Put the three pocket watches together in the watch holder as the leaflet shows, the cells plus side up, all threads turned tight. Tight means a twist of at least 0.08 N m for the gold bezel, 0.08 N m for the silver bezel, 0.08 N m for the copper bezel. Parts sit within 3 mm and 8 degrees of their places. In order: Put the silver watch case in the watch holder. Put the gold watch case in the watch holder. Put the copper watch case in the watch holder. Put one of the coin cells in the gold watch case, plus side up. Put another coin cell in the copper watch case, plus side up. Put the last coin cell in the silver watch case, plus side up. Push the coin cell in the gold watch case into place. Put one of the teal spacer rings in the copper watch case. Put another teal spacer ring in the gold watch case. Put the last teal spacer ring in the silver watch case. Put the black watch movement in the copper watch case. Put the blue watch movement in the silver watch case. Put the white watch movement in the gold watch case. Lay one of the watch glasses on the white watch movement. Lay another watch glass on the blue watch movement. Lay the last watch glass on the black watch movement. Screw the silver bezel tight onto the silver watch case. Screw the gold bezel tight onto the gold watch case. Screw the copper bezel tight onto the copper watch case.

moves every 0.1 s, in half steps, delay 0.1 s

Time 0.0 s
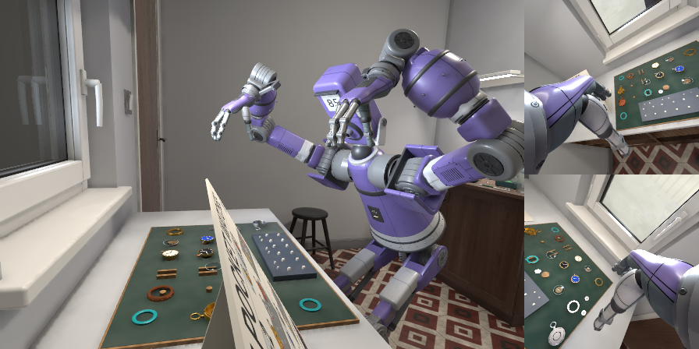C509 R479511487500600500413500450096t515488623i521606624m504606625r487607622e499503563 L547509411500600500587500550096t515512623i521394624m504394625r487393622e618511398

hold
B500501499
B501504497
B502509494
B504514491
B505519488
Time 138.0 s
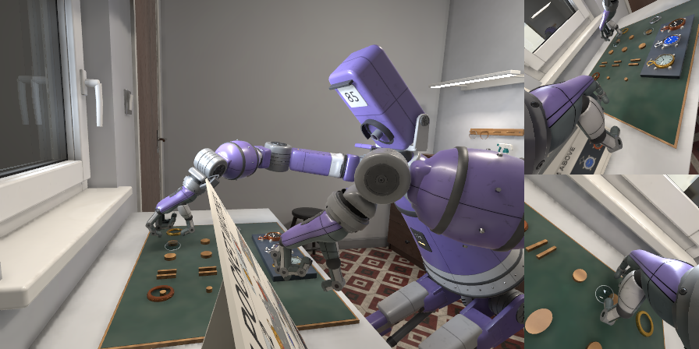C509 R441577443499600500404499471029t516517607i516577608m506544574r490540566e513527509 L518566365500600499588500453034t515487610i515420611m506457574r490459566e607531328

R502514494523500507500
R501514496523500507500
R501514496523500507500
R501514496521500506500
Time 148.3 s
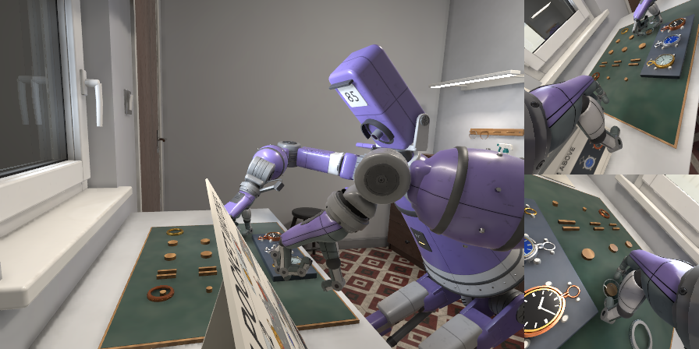C509 R483584458500600500426500433023t516520607i516573608m506543574r490540566e526528545 L518566365500600499588500453034t515487610i515420611m506457574r490459566e607531328

Rt501503500i501495500
Ri500495500
Rt499499499i500498499
Rt499502498i500496498m500500498r500500498
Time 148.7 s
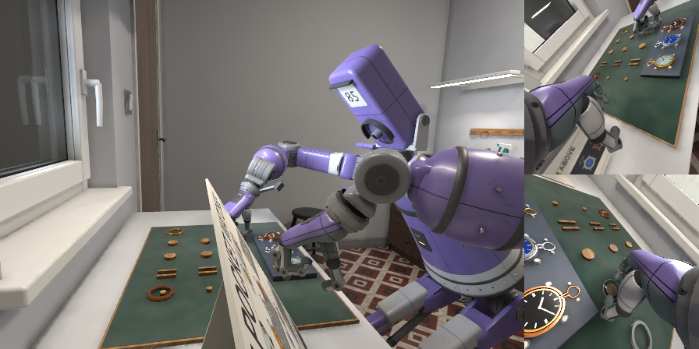C509 R483583458500600500426500433021t517521607i517570608m506543574r490540566e526528545 L518566365500600499588500453034t515487610i515420611m506457574r490459566e607531328

Rt500505498i501495497m500500497r500500497
Ri501495498m500500497r500500497
Rm500500497r500500497
Rm500500497r500500497
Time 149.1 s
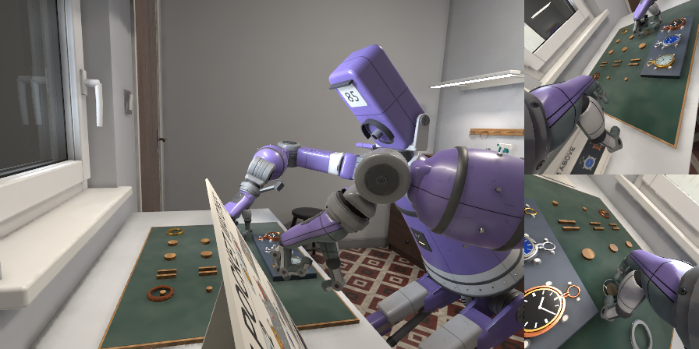C509 R483584458500600500426500433021t517521607i517571608m506543571r490540563e526528545 L518566365500600499588500453034t515487610i515420611m506457574r490459566e607531329

Rm500500497r500500497
hold
Rm500500497r500501497
hold
Rm500500497r500501498
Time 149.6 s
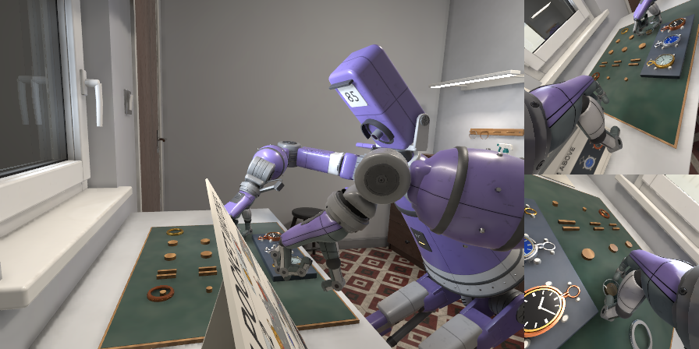C509 R483584458500600500426500433021t517521607i517571608m506544567r490540559e526528545 L518566365500600499588500453034t515487610i515420611m506457574r490459566e607531328

hold
R500492500m500501498r500501499
R506480500
R528466498500496500500
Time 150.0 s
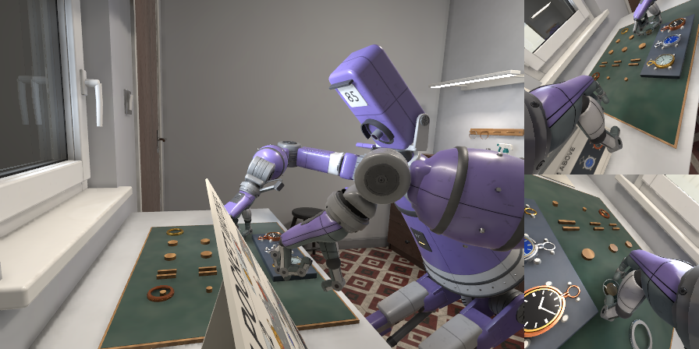C509 R483583458500600500426500433021t517521607i517571608m506544564r490542557e526527545 L518566365500600499588500453034t515487610i515420611m506457574r490459566e607531328

R554458495500490500500m500501499r500501499e513474514
R579462494500478500500
R595472494501470498500
R592488493501470498500
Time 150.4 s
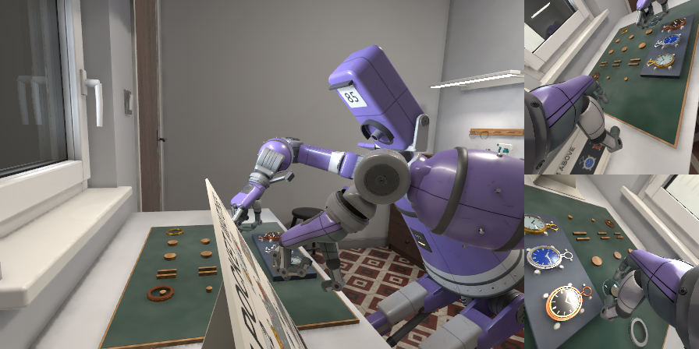C509 R493576457499600500431500427021t517521607i517571608m506545563r490543556e529524548 L518566365500600500588500453034t515487610i515420611m506457574r490459566e607531328

R581502494501474498500
R554516495500484500500
R530520498500492500500
R511516499
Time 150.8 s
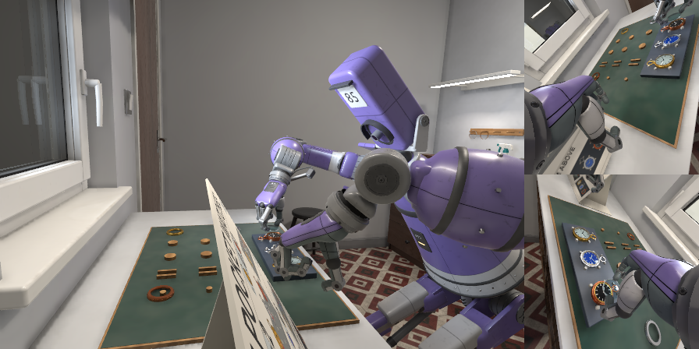C509 R509576456499600500445500416021t517521607i517571608m506545563r490543556e532525551 L518566365500600499588500453034t515487610i515420611m506457574r490459566e607531328

R502506499501500498500
hold
hold
R500504500
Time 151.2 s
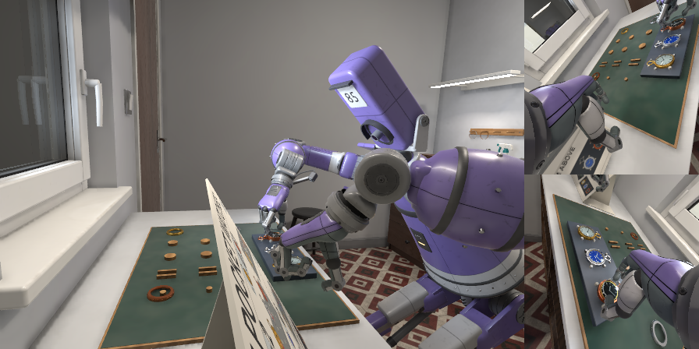C509 R510577456500600500446500416021t517521607i517571608m506545563r490543556e531525551 L518566365500600499588500453034t515487610i515420611m506457574r490459566e607531328

R498506499
R498508499
R498506499t499503499i501495499
R500504500t499501500i500498500
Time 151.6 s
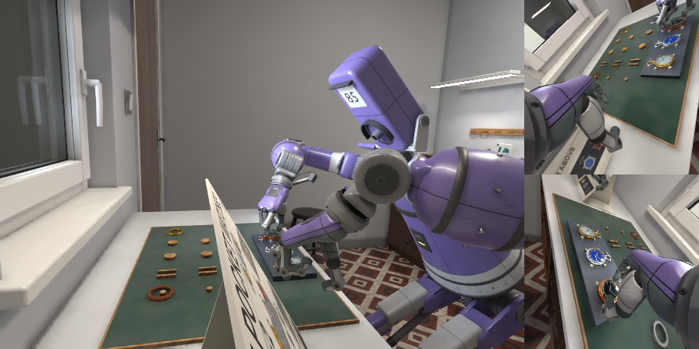C509 R510578456500600500446500416021t517521607i517571608m506545563r490543556e531525551 L518566365500600499588500453034t515487610i515420611m506457574r490459566e607531328

Rt500499500i500501500
Rt500498500
Rt500497500i500503500
Rt499496500i499505500m500499502r500499502
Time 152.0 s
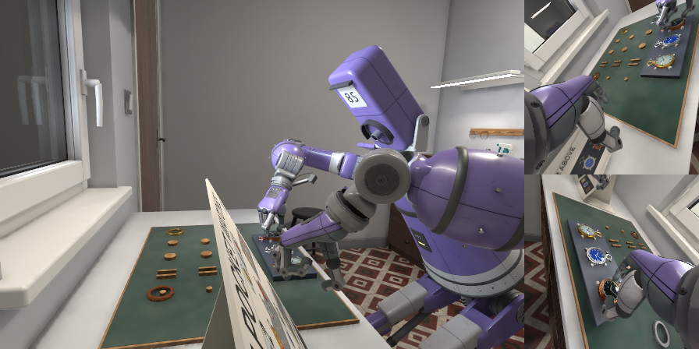C509 R510579456500600500446500416023t517520607i517572608m506545563r490543556e531526551 L518566365500600499588500453034t515487610i515420611m506457574r490459566e607531328

Rt499498500m500498506r500499505
Rm500498507r500499505
Rm500499507r500499505
Rm500500505r500499505
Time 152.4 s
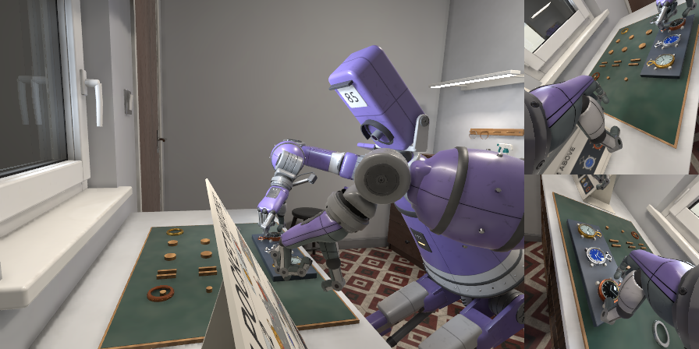C509 R510579456500600500446500416027t516517607i516576608m506543568r490542560e531526551 L518566365500600499588500453034t515487610i515420611m506457574r490459566e607531328

Rm500501504r500499504
Rr500499503
hold
R498496501
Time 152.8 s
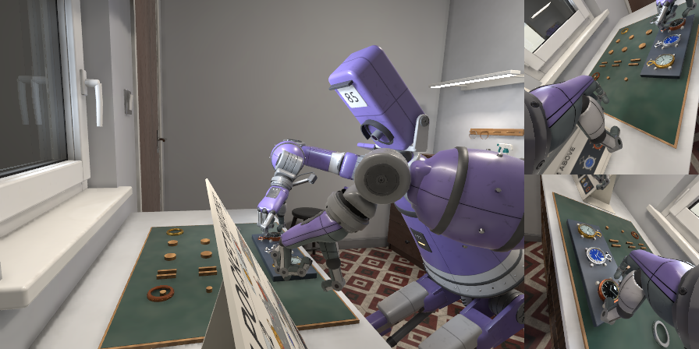C509 R510579456500600500446500416027t516517607i516576608m506544574r490540566e531526551 L518566365500600499588500453034t515487610i515420611m506457574r490459566e607531328

R488480511e508486509
R472464523500504500500t500498500i500502500
R448466543500514500500t499496503i499504503
R426480560500524500500
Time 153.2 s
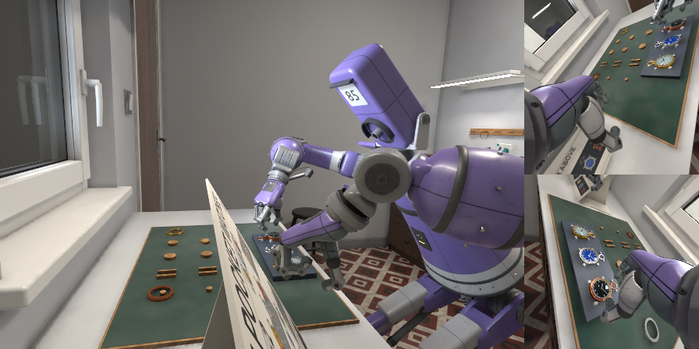C509 R506574459500600500444500417029t516516607i516577608m506544574r490540566e533524553 L518566365500600499588500453034t515487610i515420611m506457574r490459566e608530329

R413494569500530500500
R413504569500534500500t500499500
R418514566500536500500
R426520560499536502500e508506509
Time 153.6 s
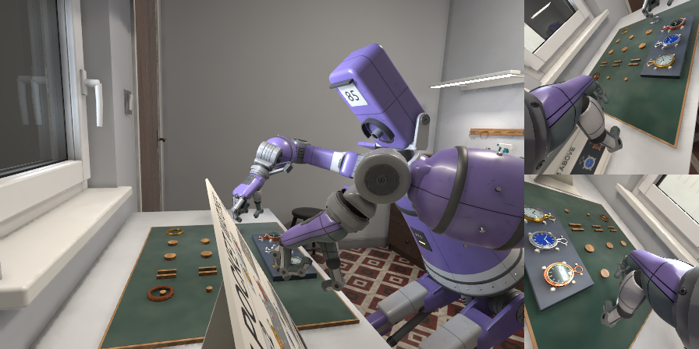C509 R488573473501600500427500432034t515513609i515580611m506544574r490540566e537526558 L518566365500600499588500453034t515487610i515420611m506457574r490459566e608530329

R445526546501530502500
R464524529501520502500
R483518514502510501500
R494506505500504500500
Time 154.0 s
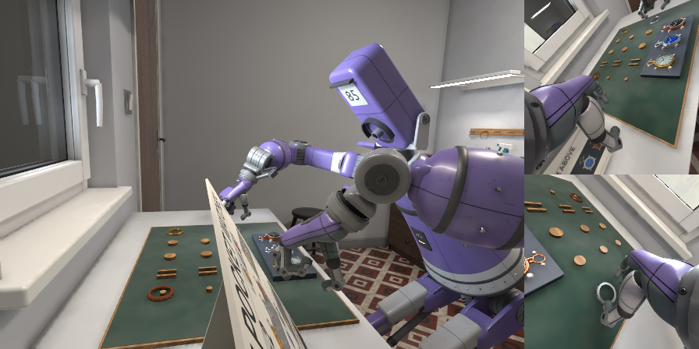C509 R478578482500600500415500447034t515513609i515580611m506544574r490540566e538527559 L518566365500600499588500453034t515487610i515420611m506457574r490459566e608530329

hold
R501500498
R501502498
R501516498
R501530498
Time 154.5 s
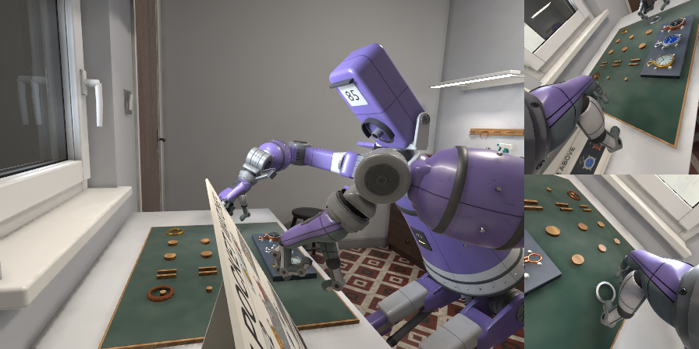C509 R478578481500600500415500447034t515513609i515580611m506544574r490540566e538527559 L518566365500600499588500453034t515487610i515420611m506457574r490459566e608530329

R501532498
R500524500t501503498i501498497
R500516500t500503500i500498500
R500508500t501506499i501495499m500500498r500500498
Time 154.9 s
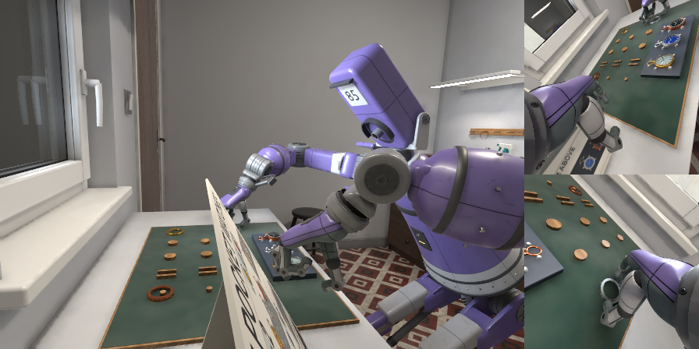C509 R478584481500600500415500447033t515514609i515580610m506544574r490540566e538530558 L518566365500600499588500453034t515487610i515420611m506457574r490459566e608530329

Rt500501500i500500499m500499500r500500501
R500502500t500502499i500497498m500500499r500500499
Rt500502499m500500498r500501498
Rm500500497r500500497
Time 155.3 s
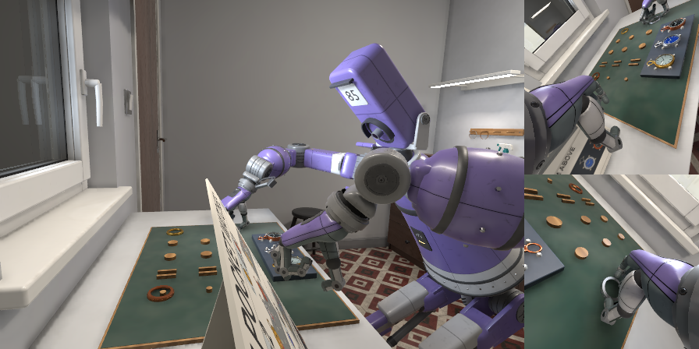C509 R478585481500600500415500447028t516517608i516577608m506544573r490540565e538530558 L518566365500600499588500453034t515487610i515420611m506457574r490459566e608530329

R500502500t501504498i501497498m500500497r500500497
Rt501505498i501495498m500500497r500501498
Rr500501498
hold
Rt500505499i500494499m500500499r500500499
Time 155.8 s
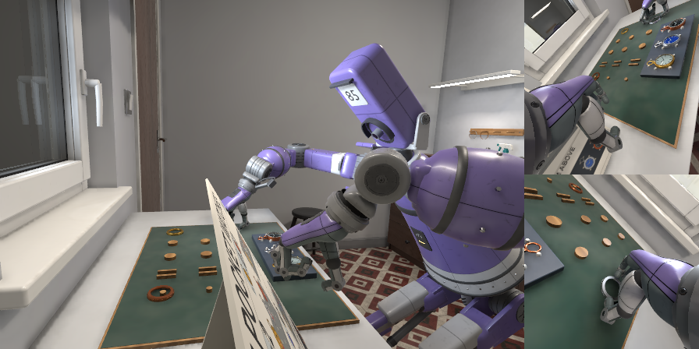C509 R478585481500600500415500447027t516518607i516577607m506544569r490541561e538530558 L518566365500600499588500453034t515487610i515420611m506457574r490459566e608530329

Rt500506499i501494499m500500498r500500498
hold
R500500500t500508498i501493498m500501498r500501498
R500492500
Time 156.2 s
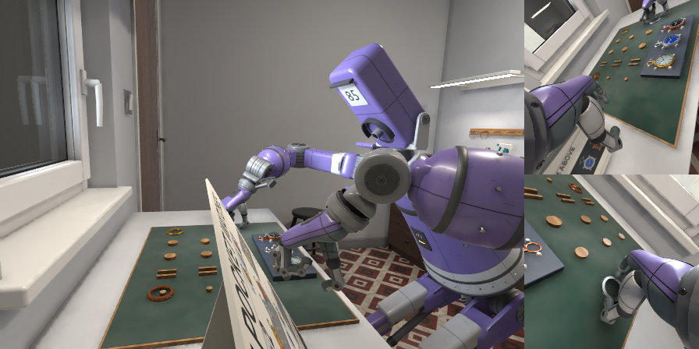C509 R478585481500600500415500447027t516518607i516576607m506544567r490541559e538530558 L518566365500600499588500453034t515487610i515420611m506457574r490459566e608530329

R503480497t501509498i501491498m500501498r500501498
R516464480500496500500
R533454459500490500500
R547456439500482500500m500500498r500501499e482474482
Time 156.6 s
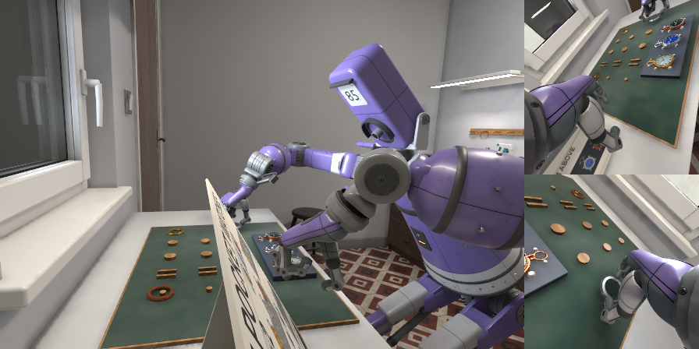C509 R480580478500600500416500445027t516518607i516576608m506545565r490543557e537529558 L518566365500600499588500453034t515487610i515420611m506457574r490459566e608530329

R557464427500476500500e479474473
R563472420500472500500e475476470
R565476419500470500500e471478463
R566486417500470500500e469480458
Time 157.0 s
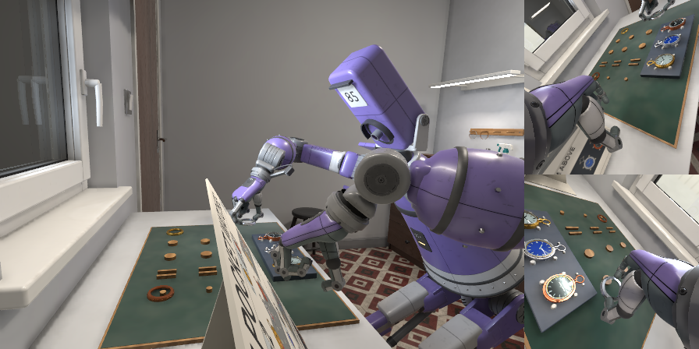C509 R492573463500600500427500432027t516518607i516576608m506545563r490544556e533524553 L518566365500600499588500453034t515487610i515420611m506457574r490459566e607531328

R566492417500472500500
R565498419501472498500
R565502419498472499500
R559514427498474499500
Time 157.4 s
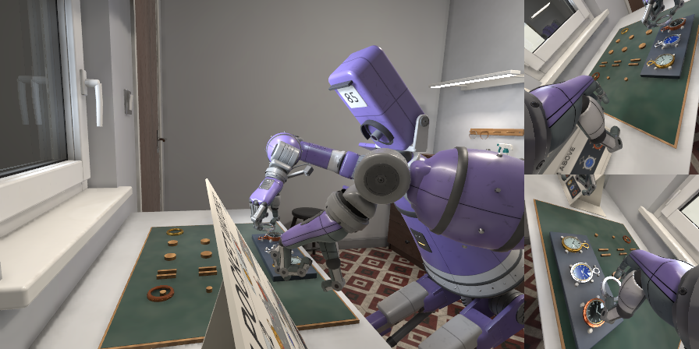C509 R508572444500600501445500417027t516518607i516576608m506545563r490544556e524520540 L518566365500600499588500453034t515487610i515420611m506457574r490459566e607531328

R546520441498480499500e473500449
R532526461501488498500e480504463
R516526480500494500500e490508478
R506518493e495506494
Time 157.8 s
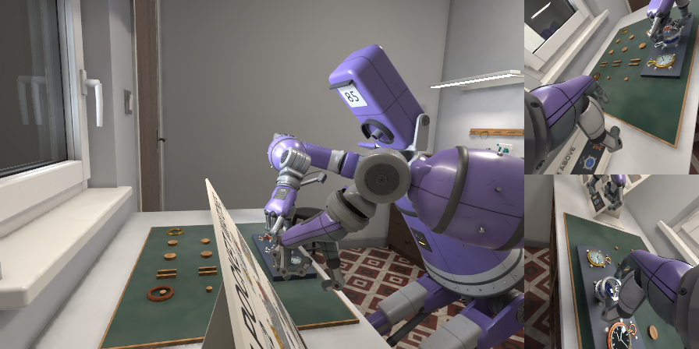C509 R515576435500600501453501412027t516518607i516576608m506545563r490544556e521520533 L518566365500600499588500453034t515487610i515420611m506457574r490459566e607530328

hold
hold
hold
R498504501
R498506501
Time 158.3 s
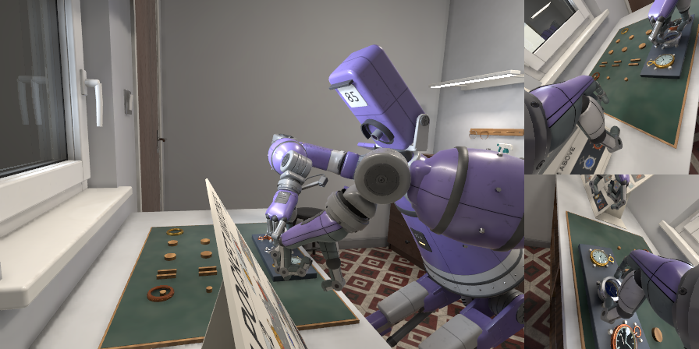C509 R515577435500600500454500411027t516518607i516576608m506545563r490544556e520521532 L518566365500600499588500453034t515487610i515420611m506457574r490459566e607531328

R498506501
R500506500498504499500
R500504500498522499500
R500502500500544500500
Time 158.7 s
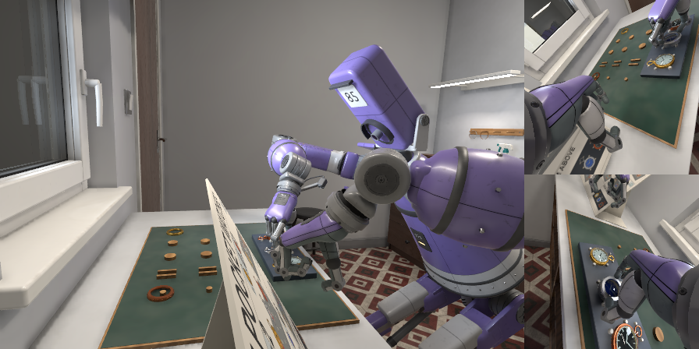C509 R515579435500600499451500413027t516518607i516576608m506545563r490544556e520522532 L518566365500600499588500453034t515487610i515420611m506457574r490459566e607531328

R500502500502572501500
R500502500502592501500
R501502498500604500500e476478402
R501502498500606500500
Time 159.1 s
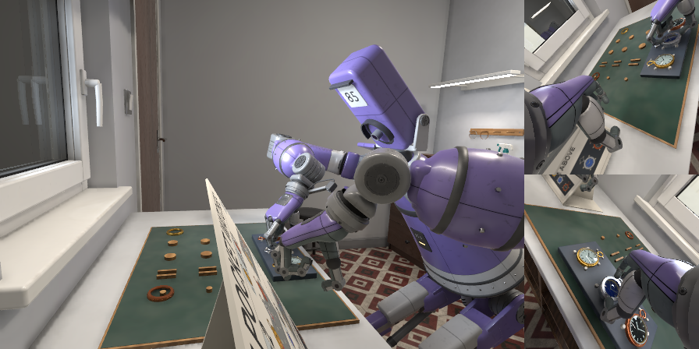C509 R515579435500600500418500442027t516518607i516576608m506545563r490544556e517520523 L518566365500600499588500453034t515487610i515420611m506457574r490459566e607531328

R500502500502608501500e490482385 Le500500500
R500502500502608499500e502470386
R499500498502608499500e510468395
R499500498502606501500e516466409
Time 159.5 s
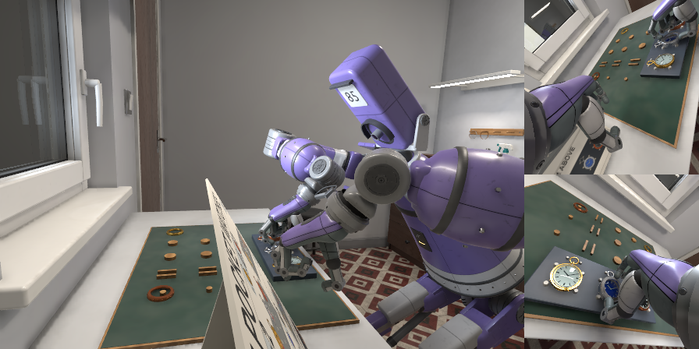C509 R515579435500600500403500524028t516518607i516576608m506545563r490544556e515514496 L518566365500600499588500453034t515487610i515420611m506457574r490459566e607531328

R500500500500606500500e521468421
R500500500500606500500e519480433
R499500498501606498500
R498500499501604498500e513496456
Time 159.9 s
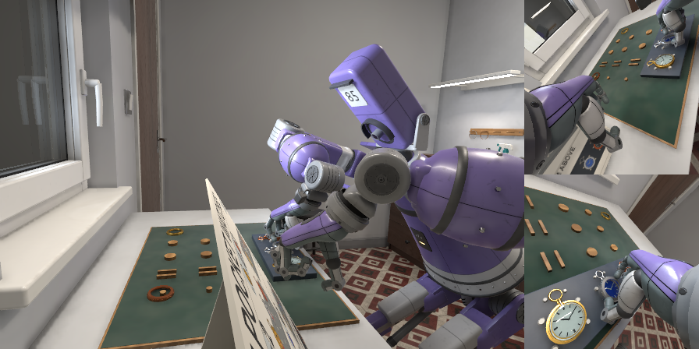C509 R514579435500600500438500579027t516518607i516576608m506545563r490544556e518510485 L518566365500600499588500453034t515487610i515420611m506457574r490459566e607530328

R498500499500606500500
R500500500499606502500
R500502500500606500500e494520500
R498500499500604500500
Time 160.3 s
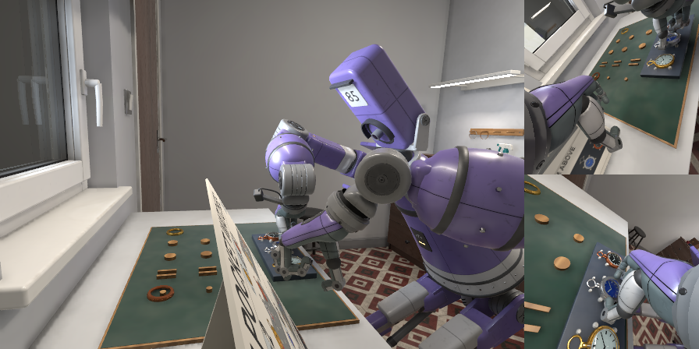C509 R514579435500600500509500600027t516518607i516576608m506545563r490544556e519511478 L518566365500600499588500453034t515487610i515420611m506457574r490459566e607530328

R498500499500606500500
R498500499498606499500
R498500501498608499500
R499500502500606500500
